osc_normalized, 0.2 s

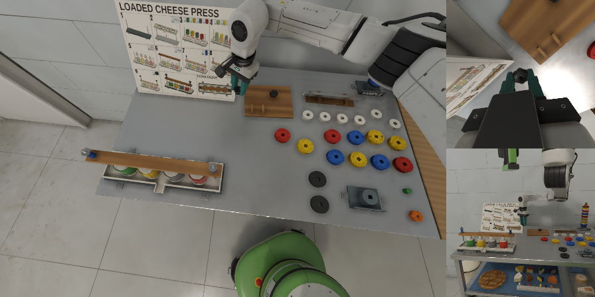R 858 -54 100, 0 0 -100, -89 -45 0, 30. Base. Head -24 69. Camera 493 172 582, 33 -15 -93, -41 -91 0

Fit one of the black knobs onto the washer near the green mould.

[-0.033, 0.283, 0.088, -0.004, -0.004, 0.120, 0.58, 0.000, 0.000, 0.000, 0.000, 0.000]
